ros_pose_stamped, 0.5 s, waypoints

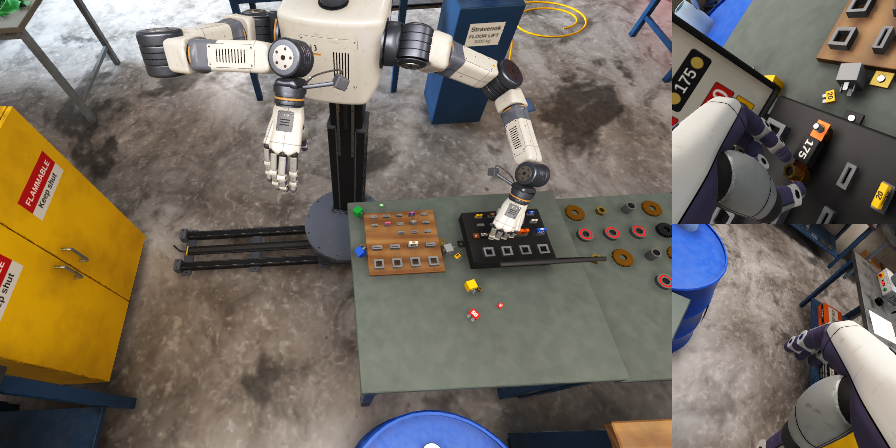R 521 19 1380, 0 0 -100, 100 0 0, 96, tips 15 -12 123, 21 106 124, 4 106 125, -13 107 122, -28 104 102. L 343 575 955, -1 0 -100, -95 30 1, 12, tips 15 -29 125, 15 -65 125, 7 -45 71, -10 -40 64, -21 -39 58. Base. Camera 1008 240 2019, -48 -14 -86, -22 98 -4
right_pose: {position: {x: 0.5205, y: 0.0188, z: 1.3797}, orientation: {x: -0.707, y: -0.707, z: 0.000, w: 0.000}}
right_gripper: {position: 0.0960}
right_thumb: {thumb_x: 0.0150, thumb_y: -0.0120, thumb_z: 0.1231}
right_index: {index_x: 0.0211, index_y: 0.1056, index_z: 0.1242}
right_middle: {middle_x: 0.0040, middle_y: 0.1063, middle_z: 0.1253}
right_ring: {ring_x: -0.0125, ring_y: 0.1067, ring_z: 0.1216}
right_little: {little_x: -0.0281, little_y: 0.1044, little_z: 0.1022}
left_pose: {position: {x: 0.3428, y: 0.5755, z: 0.9554}, orientation: {x: 0.592, y: -0.806, z: -0.001, w: 0.003}}
left_gripper: {position: 0.0115}
left_thumb: {thumb_x: 0.0152, thumb_y: -0.0287, thumb_z: 0.1246}
left_index: {index_x: 0.0149, index_y: -0.0654, index_z: 0.1253}
left_middle: {middle_x: 0.0068, middle_y: -0.0449, middle_z: 0.0706}
left_ring: {ring_x: -0.0096, ring_y: -0.0401, ring_z: 0.0638}
left_little: {little_x: -0.0210, little_y: -0.0392, little_z: 0.0584}
base: {forward: 0.0000, left: 0.0000, turn_left: 0.000}

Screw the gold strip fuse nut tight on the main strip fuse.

right_pose: {position: {x: 0.5206, y: 0.0187, z: 1.3797}, orientation: {x: -0.707, y: -0.707, z: 0.000, w: 0.000}}
left_pose: {position: {x: 0.3423, y: 0.5749, z: 0.9549}, orientation: {x: 0.734, y: -0.679, z: -0.002, w: 0.000}}
left_gripper: {position: 0.0108}
left_thumb: {thumb_x: 0.0152, thumb_y: -0.0289, thumb_z: 0.1246}
left_index: {index_x: 0.0147, index_y: -0.0647, index_z: 0.1252}
left_middle: {middle_x: 0.0058, middle_y: -0.0449, middle_z: 0.0723}
left_ring: {ring_x: -0.0097, ring_y: -0.0401, ring_z: 0.0649}
left_little: {little_x: -0.0206, little_y: -0.0395, little_z: 0.0585}
